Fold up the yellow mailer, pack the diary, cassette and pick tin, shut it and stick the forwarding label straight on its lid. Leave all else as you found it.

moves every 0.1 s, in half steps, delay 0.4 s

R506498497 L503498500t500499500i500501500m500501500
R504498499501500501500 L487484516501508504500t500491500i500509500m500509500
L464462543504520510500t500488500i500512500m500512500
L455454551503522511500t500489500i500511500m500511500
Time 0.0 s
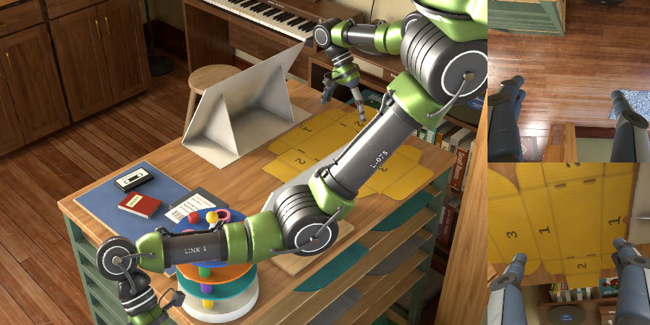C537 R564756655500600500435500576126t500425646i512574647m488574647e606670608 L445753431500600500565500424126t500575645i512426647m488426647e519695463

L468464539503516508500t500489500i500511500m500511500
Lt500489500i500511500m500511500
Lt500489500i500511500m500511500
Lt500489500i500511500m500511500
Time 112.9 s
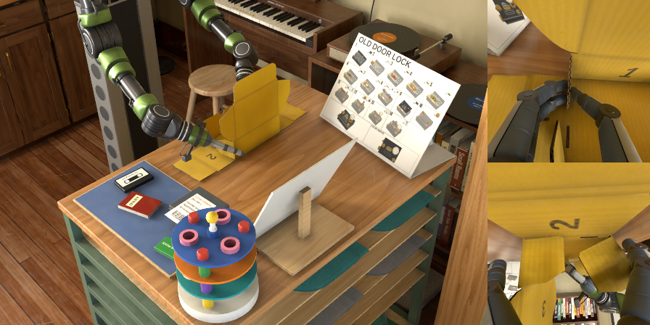C537 R468782650554563555427503568126t500402630i512582642m488598631e380712696 L508782684554565446429500429000t500507645i512492647m488492646e445715793

Rt500515509i500482506m500487508
Rt500514507i500481507m500486508
Rt500517507i500480505m500482508
Rt500515506i500482505m500485507
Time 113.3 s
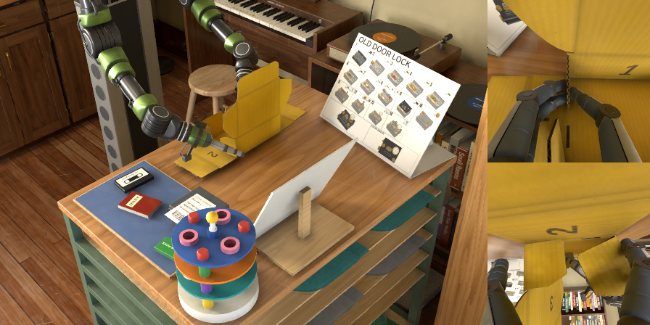C537 R470781650560559554432501573126t500410636i512580643m488595634e379712696 L508782684554565446429500429000t500507645i512491647m488492646e445715793

R504502504t500524510i500473502m500482509
Rt500528510i500467500m500485507
R503504508t500528509m500491505
Ri500469501m500496502
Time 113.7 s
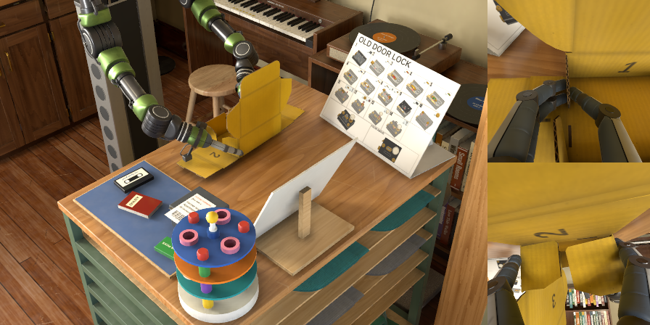C537 R471781650562558554434501575126t500421641i512569647m488578643e379712697 L508782684554565446429500429000t500507646i512491647m488493646e445715793

Rm500498501
hold
Rt500527508m500501500
Rt500521507i500474502m500503499
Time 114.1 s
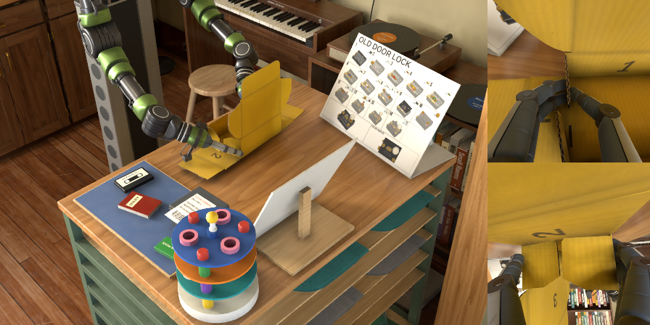C537 R471781649563558552436501577126t500422643i512565646m488569648e379712697 L508782684554565446429500429000t500507646i512490647m488493646e444715793

R500502514503498500500t500515505i500477502 L496510501
R496506521503502497500t500509504i500486502m500498501
R490510530504508496500
R488514535504512496500
R488514535503514494500i500488502
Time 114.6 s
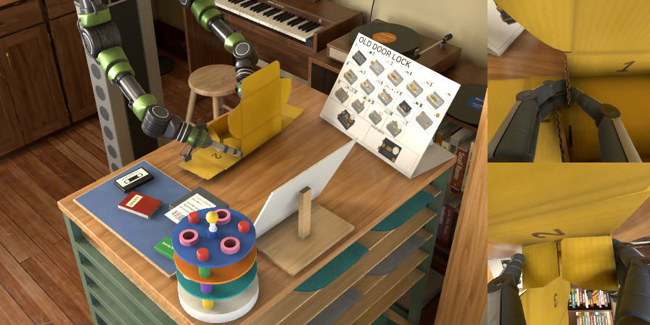C537 R471781649564558552436501577126t500422644i512565646m488572647e378712698 L508782684554565446429500429000t500507645i512490647m488493646e444715793

R488516538503514494500m500499500
R490514533503512494500
R495508526
R499504516
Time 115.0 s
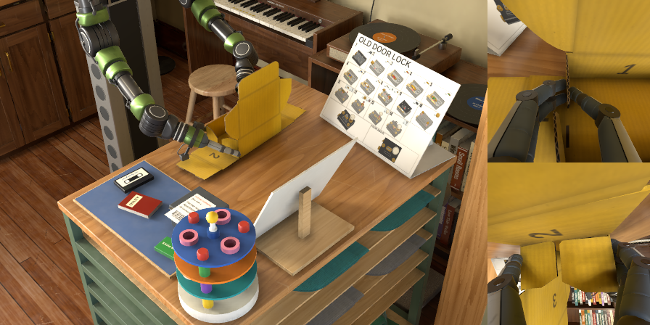C537 R469783653568555548442501581126t500420643i512564646m488570648e375714703 L508782684554565446429500429000t500506645i512490647m488492646e444715793

hold
hold
R497502514t500509504i500491502
R495500520499496499500t500503502i500496501
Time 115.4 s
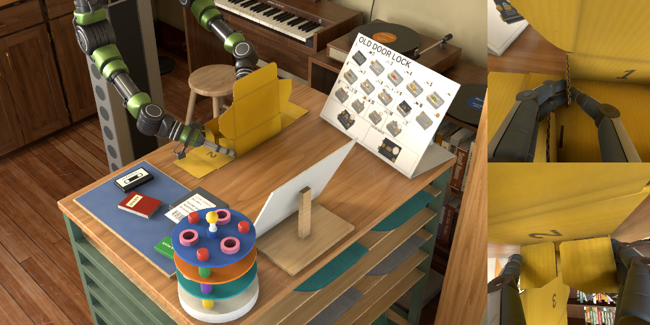C537 R467784656572553545447501585126t500420643i512564646m488571647e372714707 L508782684554565446429500429000t500506645i512490647m488492646e445715793

R490500524t500499500i500501500m500501500
R490500524500494500500t500499500i500503500m500502500
R495498520500492500500t500500499i500505500m500503499
R499498516500492500500t500500499i500505499m500503498
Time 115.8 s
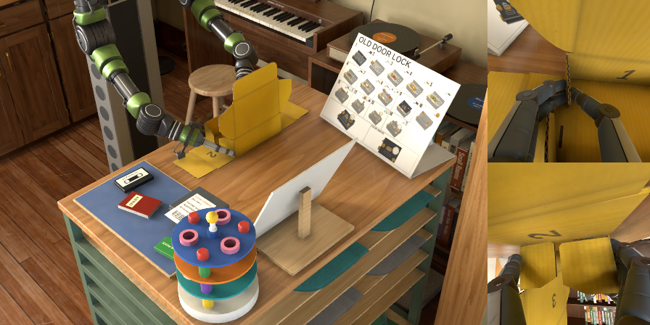C537 R467784657572553545446501584126t500417642i512563646m488571647e372714707 L508782684554565446429500429000t500506645i512490647m488492646e445715793

R502500513500492500500t500496495i500517495m500511493
R504500510500492500500t500487489i500527488m500519487
Rt500484486i500530484m500530478 Lt500491496m500508496
Rt500486488i500521487m500527478 Li500514495m500508497
